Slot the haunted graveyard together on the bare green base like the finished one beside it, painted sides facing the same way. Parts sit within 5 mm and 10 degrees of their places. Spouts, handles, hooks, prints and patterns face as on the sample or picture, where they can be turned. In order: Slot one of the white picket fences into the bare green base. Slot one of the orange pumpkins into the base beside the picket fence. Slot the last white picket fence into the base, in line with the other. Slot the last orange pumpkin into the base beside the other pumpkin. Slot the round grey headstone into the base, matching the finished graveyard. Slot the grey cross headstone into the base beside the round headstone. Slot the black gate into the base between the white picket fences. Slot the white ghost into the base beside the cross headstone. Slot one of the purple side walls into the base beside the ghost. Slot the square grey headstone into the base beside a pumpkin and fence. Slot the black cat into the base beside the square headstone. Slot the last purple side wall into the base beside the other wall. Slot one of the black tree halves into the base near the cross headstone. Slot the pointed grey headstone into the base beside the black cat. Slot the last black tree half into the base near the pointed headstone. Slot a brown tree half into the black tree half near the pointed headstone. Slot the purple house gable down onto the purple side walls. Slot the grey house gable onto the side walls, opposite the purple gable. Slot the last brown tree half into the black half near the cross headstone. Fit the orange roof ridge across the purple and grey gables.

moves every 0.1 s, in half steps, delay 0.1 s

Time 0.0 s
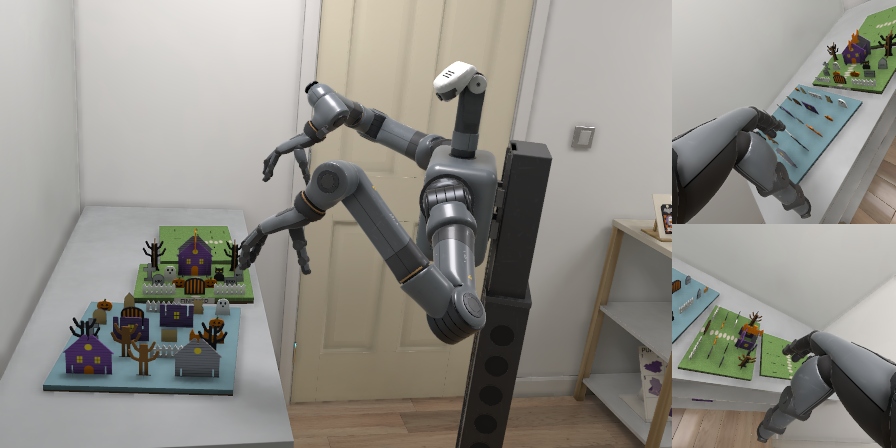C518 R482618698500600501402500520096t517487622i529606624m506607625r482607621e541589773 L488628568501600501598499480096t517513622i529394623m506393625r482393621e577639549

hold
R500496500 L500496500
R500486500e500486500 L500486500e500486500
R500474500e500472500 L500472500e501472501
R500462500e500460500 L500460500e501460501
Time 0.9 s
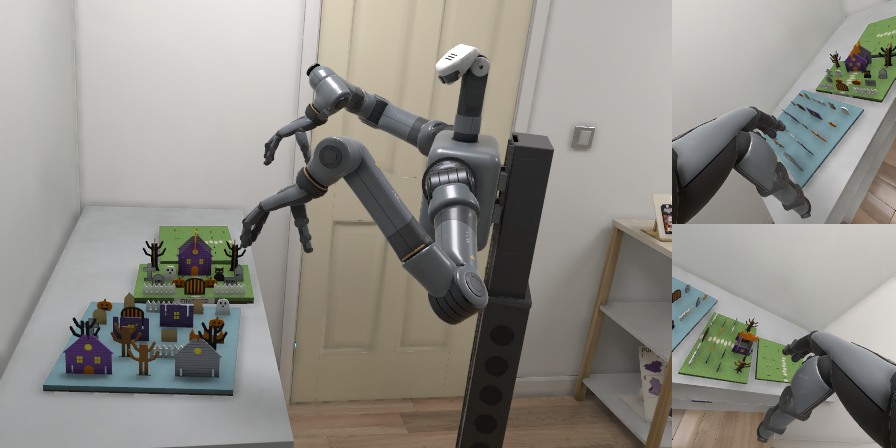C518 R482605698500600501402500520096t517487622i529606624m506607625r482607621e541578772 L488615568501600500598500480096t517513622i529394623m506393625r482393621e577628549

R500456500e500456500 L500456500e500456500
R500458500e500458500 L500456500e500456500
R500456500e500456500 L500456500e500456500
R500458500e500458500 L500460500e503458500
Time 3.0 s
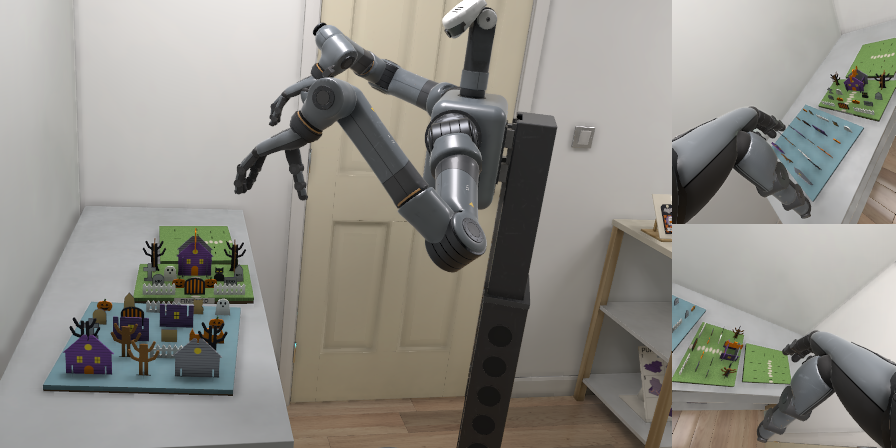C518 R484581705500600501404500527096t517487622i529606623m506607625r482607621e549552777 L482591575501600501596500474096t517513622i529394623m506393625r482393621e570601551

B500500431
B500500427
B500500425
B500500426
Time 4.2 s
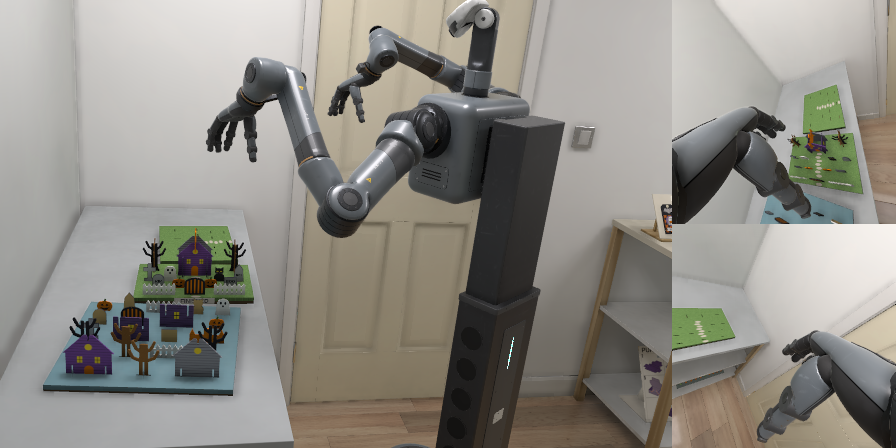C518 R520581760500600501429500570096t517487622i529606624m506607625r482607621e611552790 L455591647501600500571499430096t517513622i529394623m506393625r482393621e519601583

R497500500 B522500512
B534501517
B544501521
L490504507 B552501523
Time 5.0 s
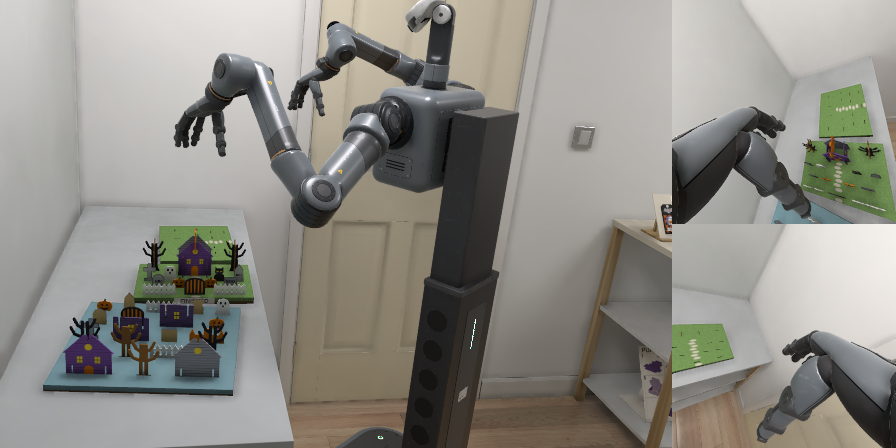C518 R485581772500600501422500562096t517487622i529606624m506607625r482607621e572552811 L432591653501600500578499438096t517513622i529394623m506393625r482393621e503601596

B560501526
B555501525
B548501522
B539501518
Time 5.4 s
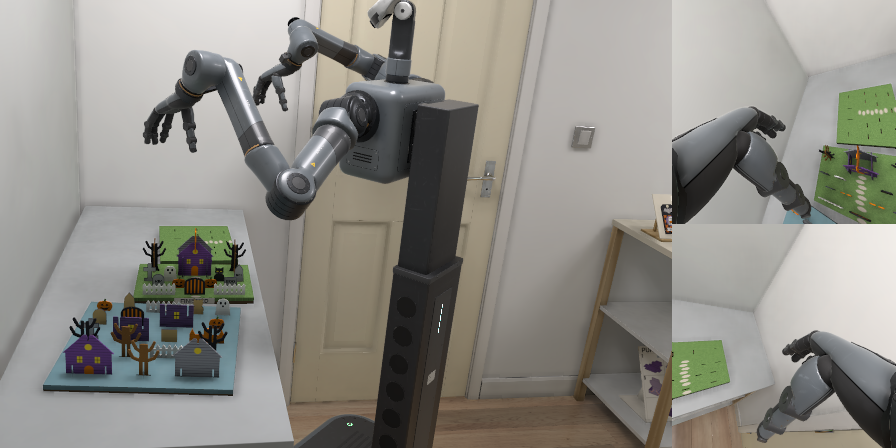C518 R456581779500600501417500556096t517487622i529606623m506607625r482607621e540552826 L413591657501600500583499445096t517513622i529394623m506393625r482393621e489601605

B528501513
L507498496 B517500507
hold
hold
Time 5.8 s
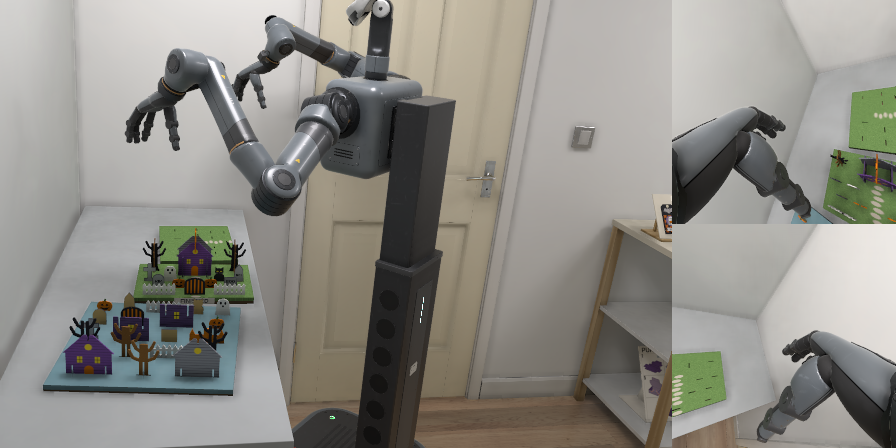C518 R441581782500600501414500552096t517487622i529606623m506607625r482607621e523552832 L404591657501600500586499448096t517513622i529394623m506393625r482393621e483601609

hold
hold
hold
hold
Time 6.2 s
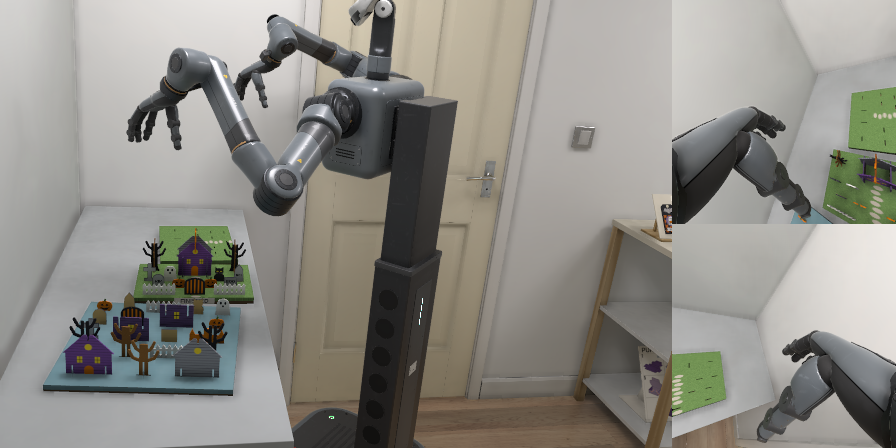C518 R443581781500600501415499552096t517487622i529606623m506607625r482607621e524552832 L406591657501600500585500448096t517513622i529394623m506393625r482393621e482601609

hold
hold
hold
hold
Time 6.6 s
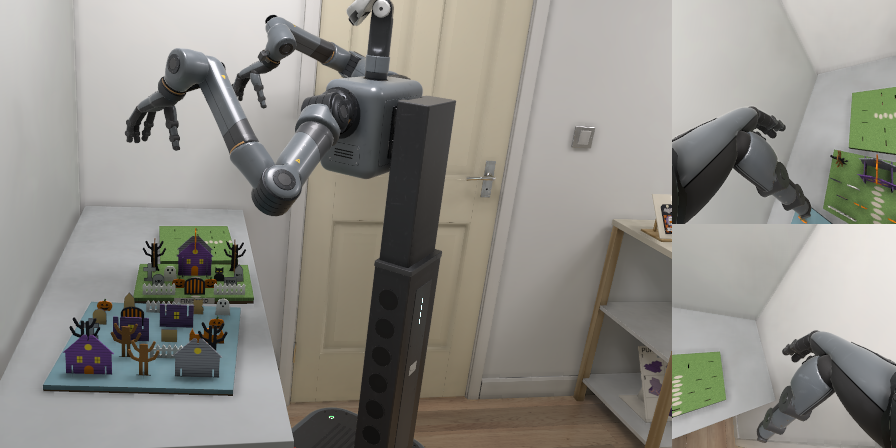C518 R442581782500600501415500552096t517487622i529606623m506607625r482607621e524552832 L405591657501600500586499448096t517513622i529394623m506393625r482393621e482601609

Lr500504501
Lr502523500
Lr505557482
Lr504559456
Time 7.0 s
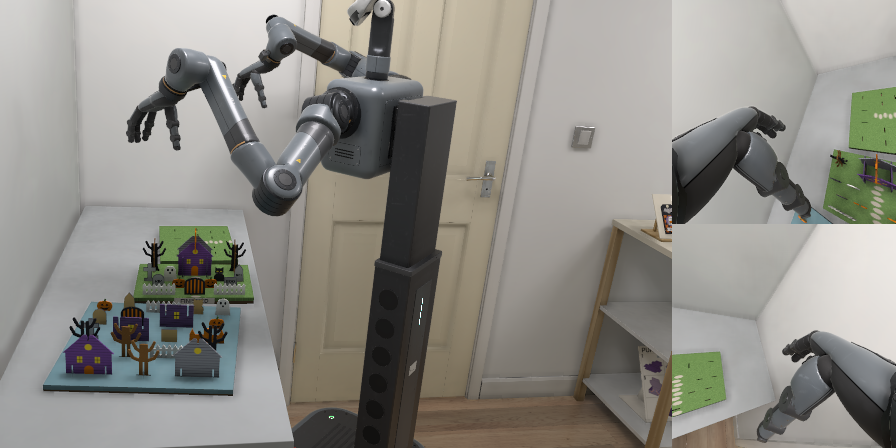C518 R442581782500600501415500552096t517487622i529606623m506607625r482607621e524552832 L405591657501600500586499448096t517513622i529394623m506393625r483401622e482601609

Lr502539451
hold
hold
Lr500500494
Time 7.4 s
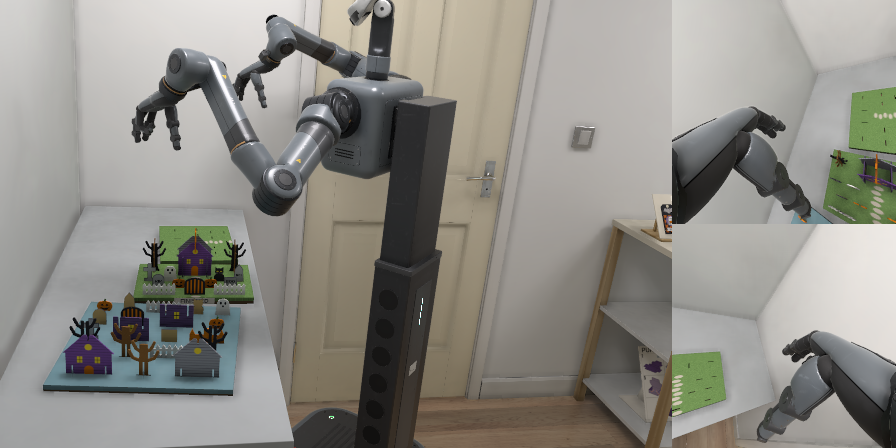C518 R443581782500600501415500552096t517487622i529606623m506607625r482607621e523552832 L405591657501600500586499448096t517513622i529394623m506393625r487460573e482601609

R501500501 L499502499t500496501i500503501m500504500r500499495
R510498504496500501500 L496502490t500491502i499509501m500509500
R523500506487500504500 L490508479500496500500t500489501i499511501m500512500
R537516511480500509500 L483518463500486500500t500488501i499512500m500512500
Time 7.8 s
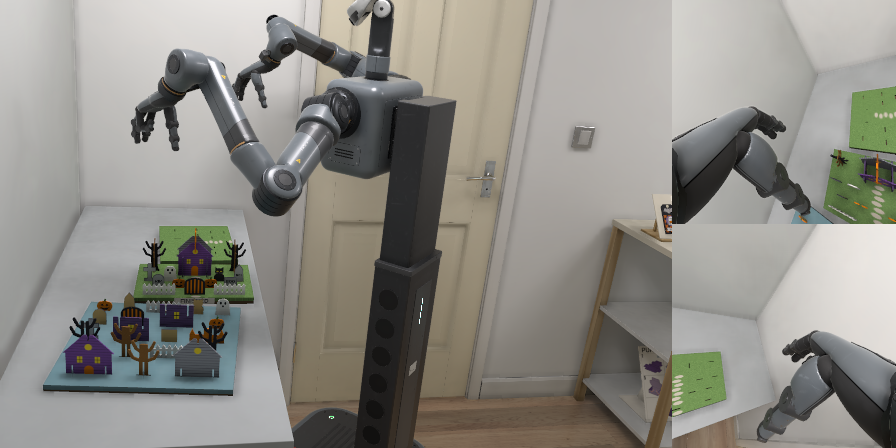C518 R443581782500600500415500552096t517487622i529606623m506607625r482607621e525552833 L404591656501600500586499448094t517509623i529398625m506397625r487460567e483602609

R547540516475500509500 L477528452500478500500t500488500i499511500m500512500
R548566517475500509500 L474534446500470500500t500488500i499511500m500512500
R544584516477500509500 L472536441500464503500t500488500i499512500m500512500
R535594513480500506500 L470538439500464503500t500488500i499511500m500512500
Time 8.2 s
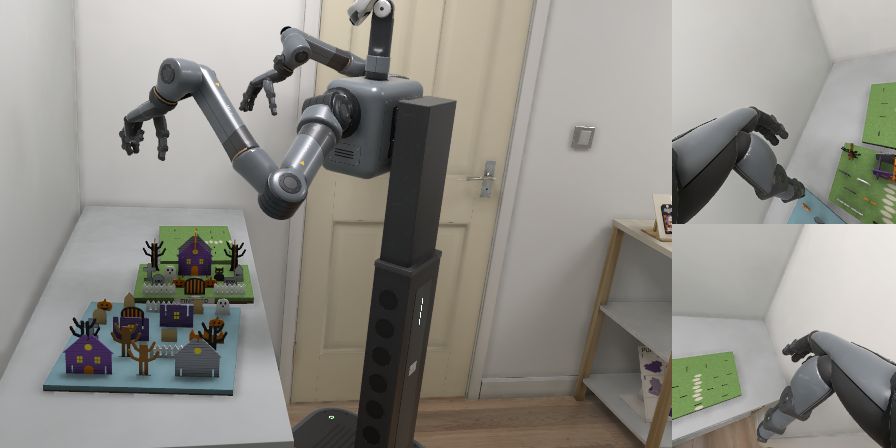C518 R452589784494598483414503552096t517487622i529606623m506607625r482607621e541559839 L400597647501600501593499462064t517494624i527414625m506413625r487460566e486603609

R528596508483500506500 L470538439499464501500t500490500i499512500m500512500
R524596507486500506500 L467538439499462501500t500491500i499512500m500512500
R523598508487502504500 L467538439500462500500t500491500i499506500m500510500
R521598510487502504500 L469536441500464500500t500491500i499506500m500505500
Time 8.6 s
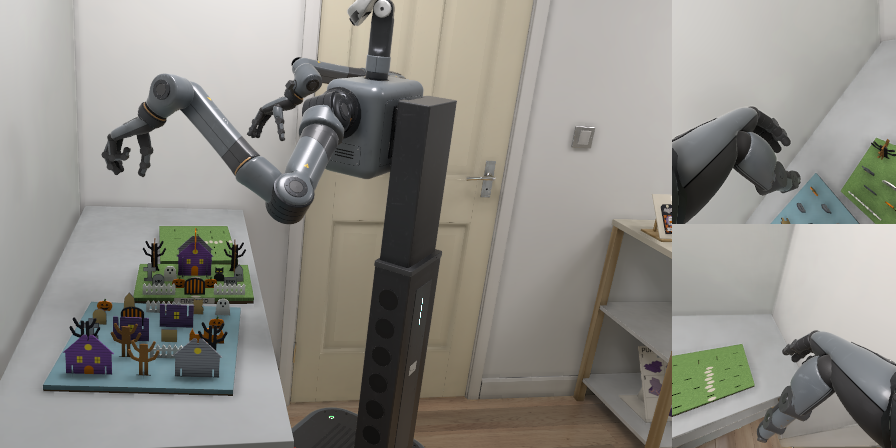C518 R459610786489595470414506551096t517487622i529606623m506607625r482607621e557566840 L393605633500600501599500489036t517481624i526428625m506428625r487460566e490606610

R520598508487500504500 L470536442499464501500t500498499i500504499m500502499
R520598508489500503500 L470538442499464501500i500502500m500501500
R518600507490500504500 L470538439499464501500t500499500i500501500m500501500
R517600506490500504500 L473538436499462501500t501488498i500505499m500505499r500500499
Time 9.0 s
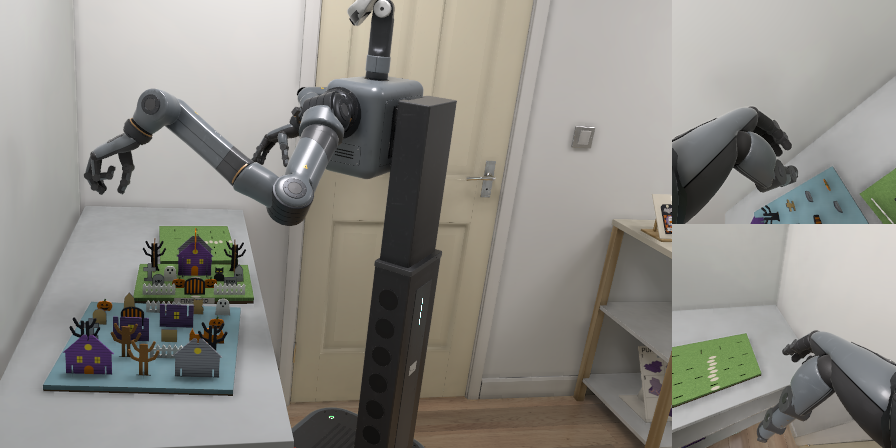C518 R463631787487591462414509550096t517487622i529606623m506607625r482607621e566572839 L387614620500600501599500516025t517475623i525434624m506433624r487460566e490607611

R517598506492502503500 L480542438499462501500t502478494i499511497m500510496r500500497
R516598507492502503500 L489546438499464501500t500500501i500499500m500499500r500500501e504506504
R514598506492500503500 L500548435499464501500e511508503
R514590503493500504500 L515550436499464501500t499511503r500500502
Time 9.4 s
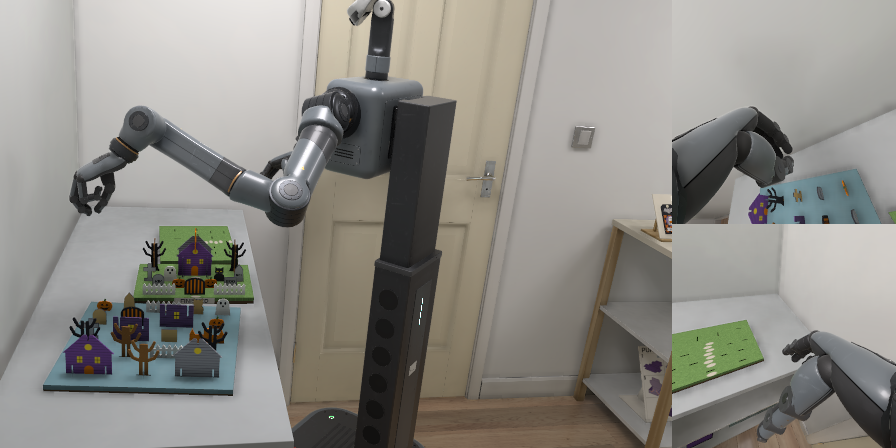C518 R467653788484588455414510550096t517487622i529606623m506607625r482607621e570581838 L382623606500600500590500543004t518461620i525441623m506440622r487460565e489608612

R513576504494500503500 L530550442499464501500m500498501
R508554503 L541548448499464501500
R504534501499502501500 L549544456499464501500
R501514501499502501500 L555542462499462501500
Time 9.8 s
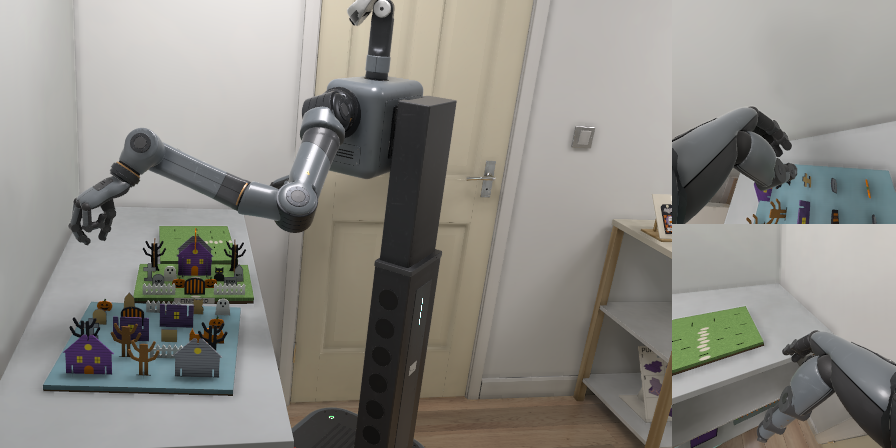C518 R469669788483586451413511548096t517487622i529606623m506607625r482607621e571589836 L388634593499600499575501566021t517472623i525434624m506434625r487460567e494612613

R501502501 L558538467500462500500
L559538469500464500500e537516511
R500500500 L559538469499464499500e535514510
L559538469499464499500e531516514
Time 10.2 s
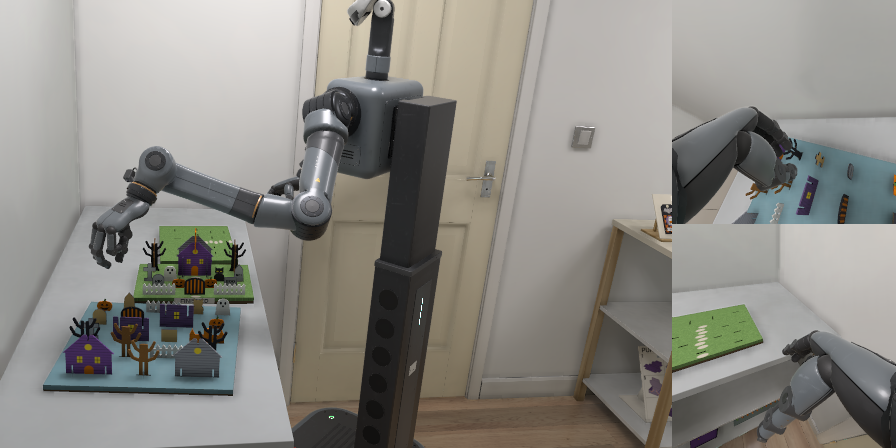C518 R470671789482585451413510549096t517487622i529606623m506607625r482607621e571590835 L401642586498600499554502584021t517472623i525434624m506434625r487460567e502617617

L559538469500464500500e528516517
L559538469500464500500
L559538469499464499500
L559540469499462499500
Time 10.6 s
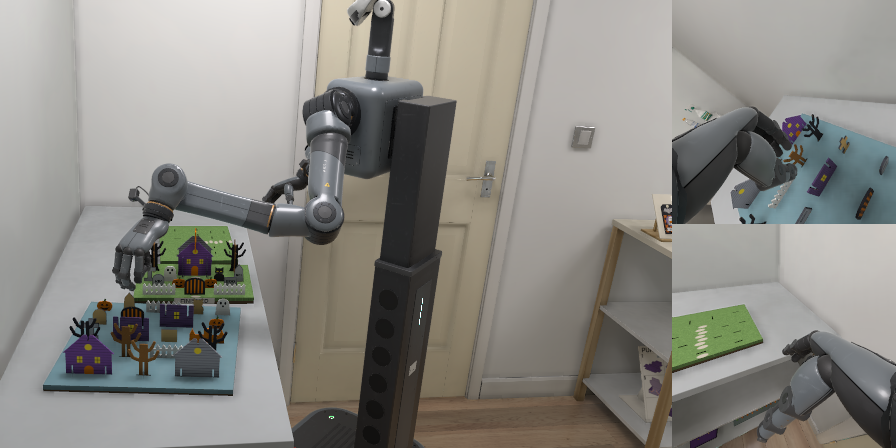C518 R470671789482585451413510549096t517487622i529606623m506607625r482607621e571590835 L414651579499600498529502596021t517472623i525434624m506434625r487460567e509620620

L558546467499464499500
L558554467499466499500
L557560469500470500500e521510516
L547564476500480500500e521506513
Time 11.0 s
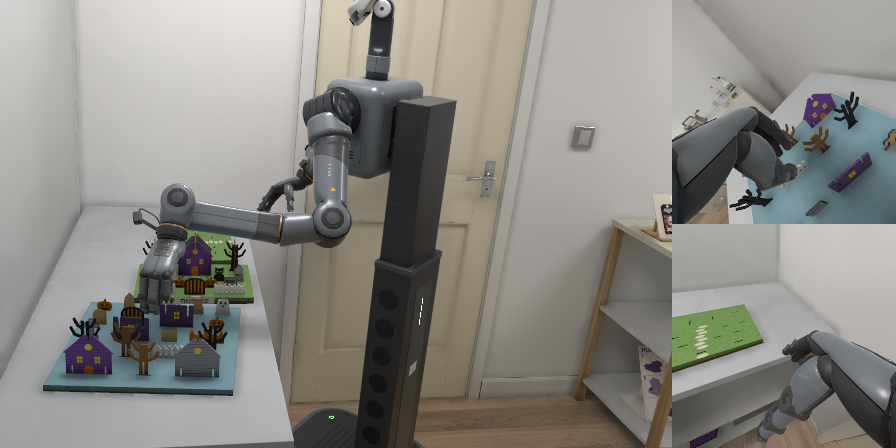C518 R470671789482585451413510549096t517487622i529606623m506607625r482607621e571590835 L427661572500600497502503600021t517472623i525434624m506434625r487460567e513624625

L533562484e517506511
L516546493500498500500
L506530497
hold
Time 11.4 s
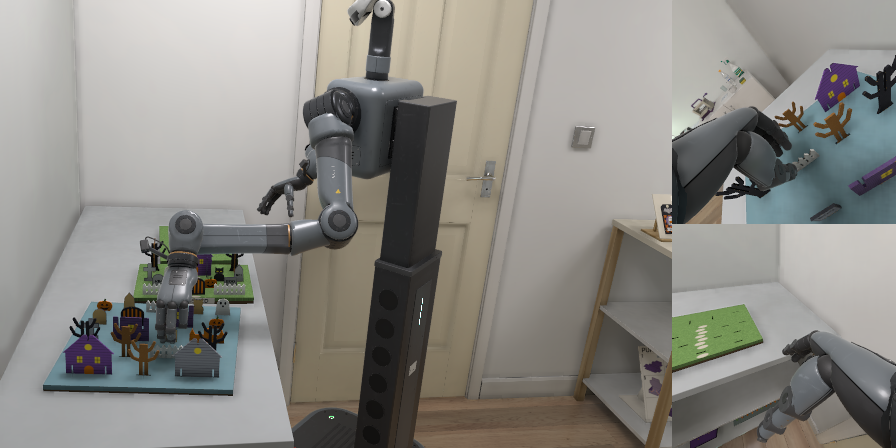C518 R470671789482585451413510549096t517487622i529606623m506607625r482607621e571590835 L435673568501600497492503600021t517472623i525434624m506434625r487460567e517625628

hold
hold
L500508500t500499500m500501500
L500518500499498499500t500495500i500504500m500505500
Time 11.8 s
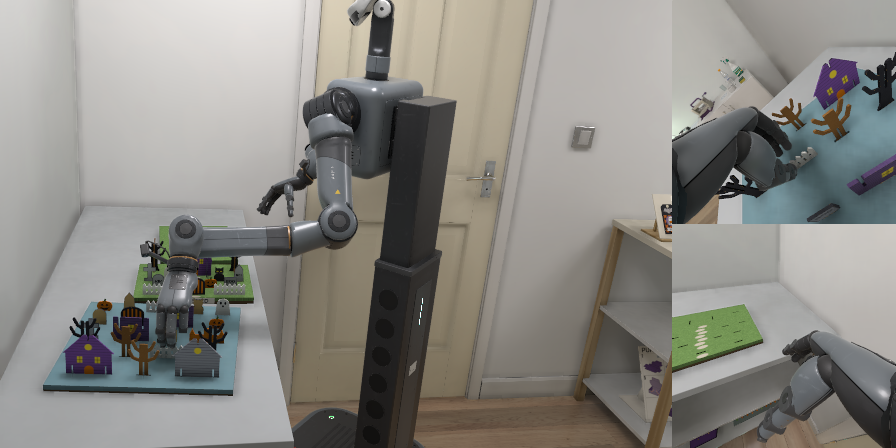C518 R470671789482585451413510549096t517487622i529606623m506607625r482607621e571590835 L434675568500600497493503600021t517472623i525434624m506434625r487460567e517626628

L500524500
L499524499t500496500i500505500m500505500
L499518499t500496500i500505500m500505500
L500510500t500496500i500505500m500505500
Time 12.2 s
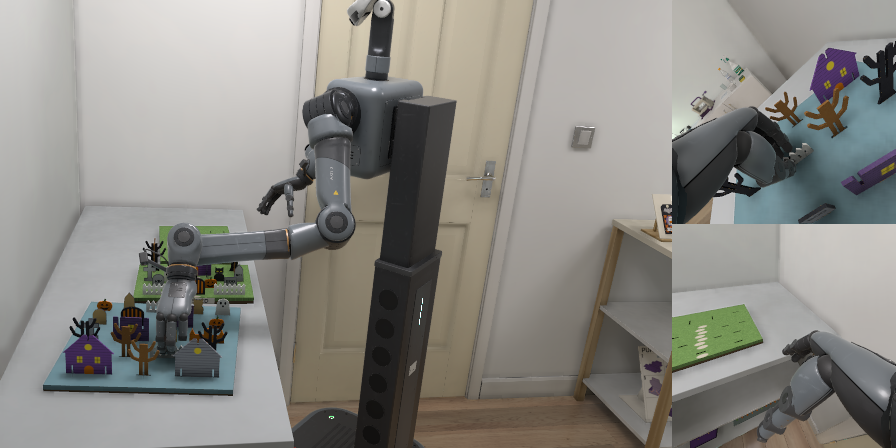C518 R470671789482585451413510549096t517487622i529606623m506607625r482607621e571590835 L434680568501600497492503600011t517467623i525439625m506440625r487460567e516626629

L501504501t500496500i500505500m500505500
Lt500496500i500505500m500505500
L500500500t500496500i500505500m500505500
Lt500498500i500505500m500502500
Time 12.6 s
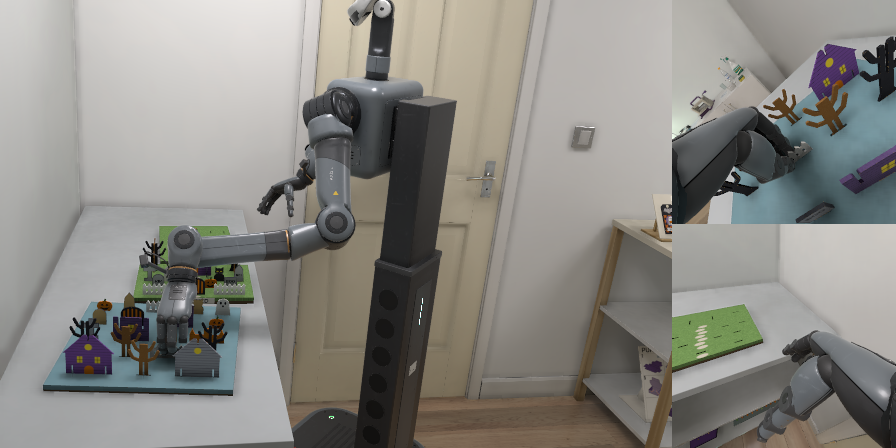C518 R470671789482585451413510549096t517487622i529606623m506607625r482607621e571590835 L435681568501600497492504600001t517463624i524445625m506445625r487460567e516627629

Lt501490496i500505498m500505497r500500499
Lt502479491i499509495m500509494r500500497
Lt504471486i499513493m500513492
Lt504473487r500500497
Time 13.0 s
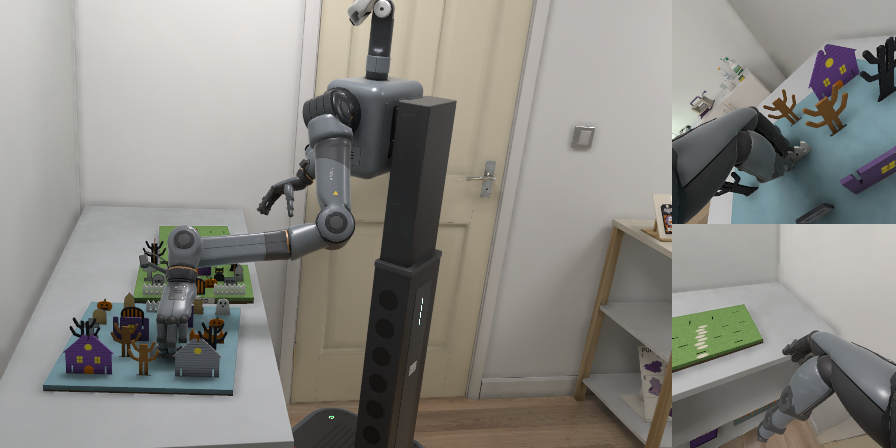C518 R470671789482585451413510549096t517487622i529606623m506607625r482607621e571590835 L434681568501600497492504600000t517460623i524446624m506447624r487460565e516627629

L500498500i499514494m500513493r500500497
L500488500r500500497
L499472501r500500497
L493450507
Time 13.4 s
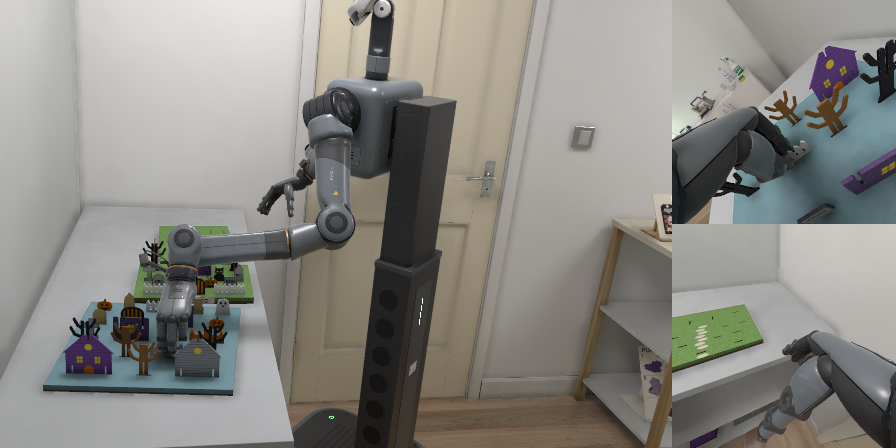C518 R470671789482585451413510549096t517487622i529606623m506607625r482607621e571590835 L434679568501600497492504600000t517460623i524446624m506447624r487460561e516627629

L486432514500502500500r500500497e497490486
L466424531500506500500e484490484
L448428547500510500500e469496489
L432442557500520500500i499515493r500499499e463498492
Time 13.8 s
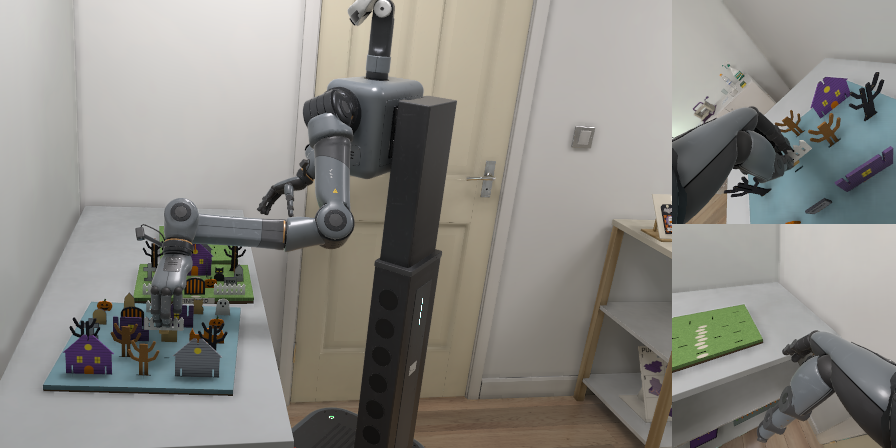C518 R470671789482585451413510549096t517487622i529606623m506607625r482607621e571590835 L429665573501600496495504600000t517460623i524446624m506447624r487460558e515625627

L425454564500528500500e460496492
L421464568500532500500e459496493
L421472568500532500500r500499499e455496494
L419476569500532500500e452496497
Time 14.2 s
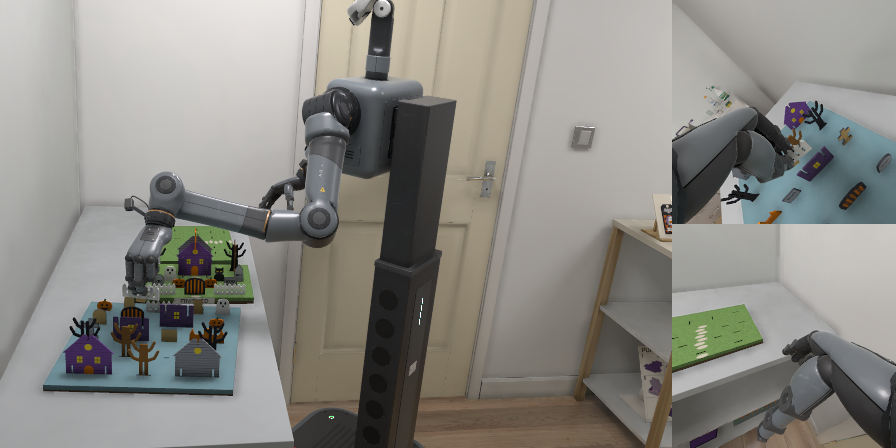C518 R470671789482585451413510549096t517487622i529606623m506607625r482607621e571590835 L412655587500600496516504599000t517460623i524446624m506447624r487459557e506624625

L418480571499532501500e449496500
L418482571499530501500e446496503
L419484569500530500500e442494504
L419484569500530500500e441492509
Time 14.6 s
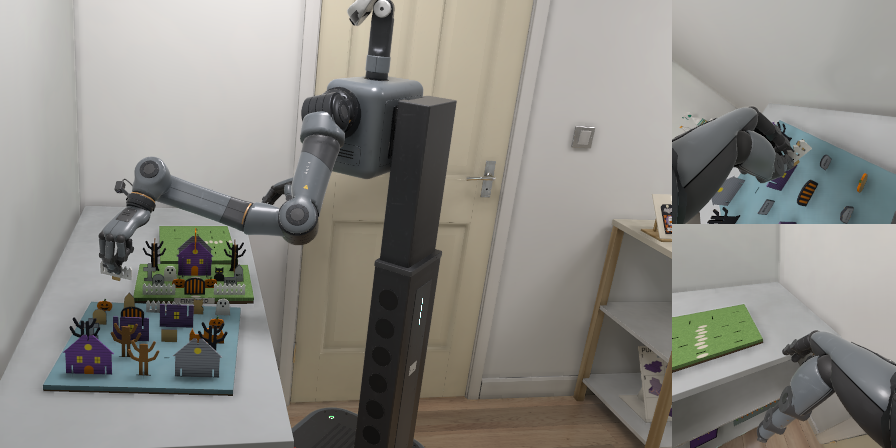C518 R470671789482585451413510549096t517487622i529606623m506607625r482607621e571590835 L394651602499600495538505592000t517460623i524446624m506447624r487458557e495623625

L418482571501528501500e438490511
L418482571500526503500
L419482569499526501500
L419482569500526500500
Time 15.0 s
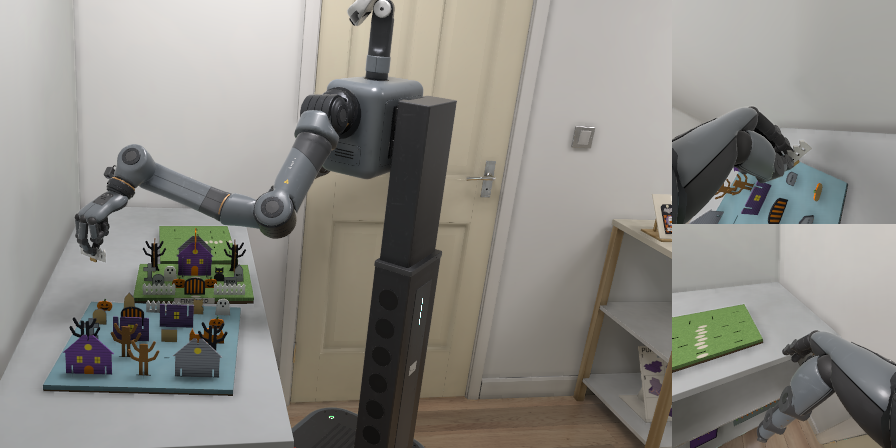C518 R470671789482585451413510549096t517487622i529606623m506607625r482607621e571590835 L376648617498600495556505582000t517460623i524446624m506447624r487458557e481621627

L419482572501526501500
L424484576500524503500
L431484581500522503500e443480531
L445486589501522501500
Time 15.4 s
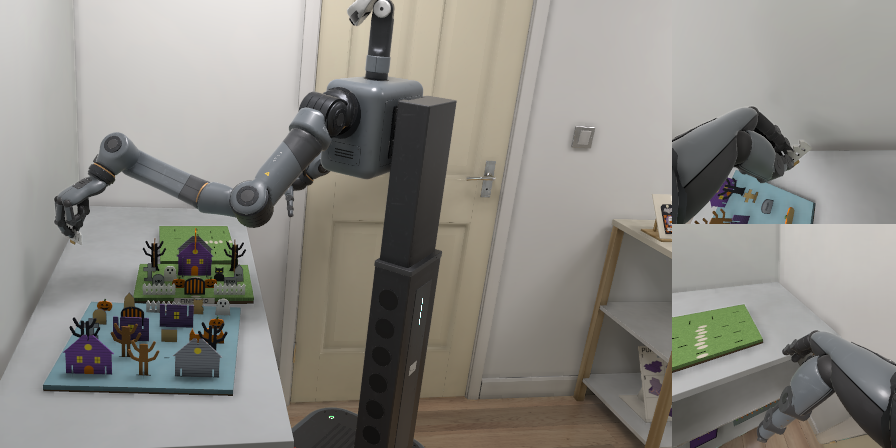C518 R470671789482585451413510549096t517487622i529606623m506607625r482607621e571590835 L359644633496600495571506570000t517460623i524446624m506447624r487458557e466618633

L463490596500522500500
L492498602500522500500
L517502602500520503500
L544508595500518503500
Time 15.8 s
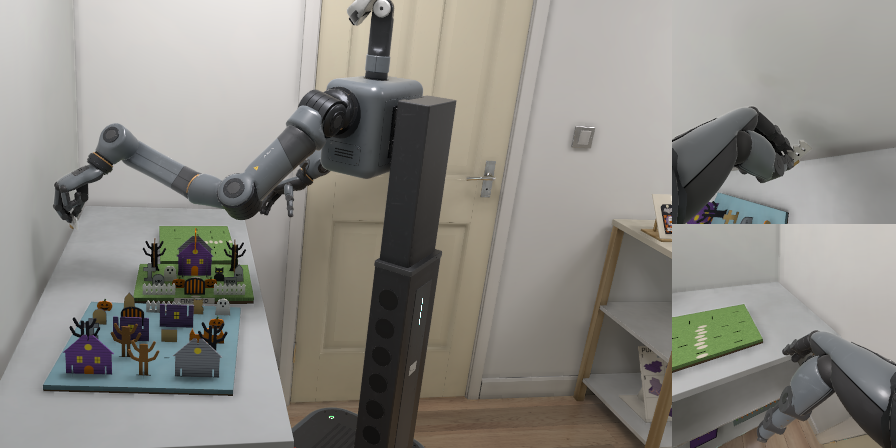C518 R470671789483585451414511549096t517487622i529606623m506607625r482607621e571590835 L353642654496600496581506558000t517460623i524446624m506447624r487458557e458616640

L565512582500518500500e537528497
L579516573501518499500e547528487
L585518565500516500500e552528487
L589518561500514500500e554526489
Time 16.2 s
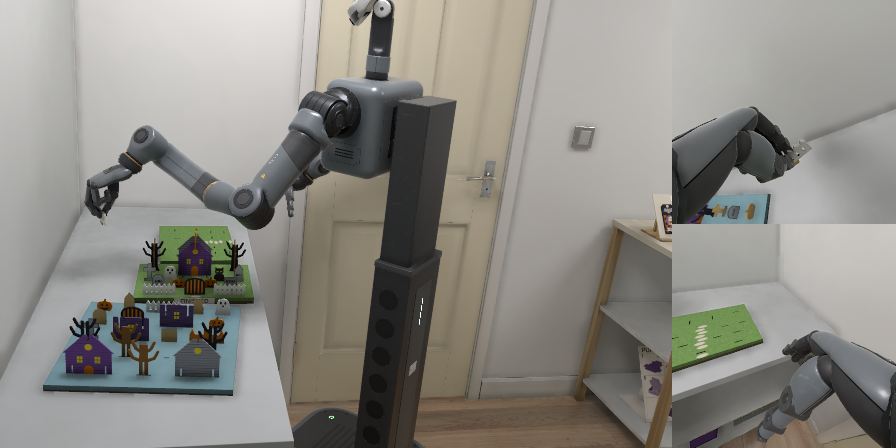C518 R470671789482585451413511549096t517487622i529606623m506607625r482607621e571590835 L367645672494600496588507546000t517460623i524446624m506447624r487458557e465622641

L589518561500514500500e552524490
L589518561501514499500e549522493
L591518559501514499500e547518496
L589518558500512500500e545516497
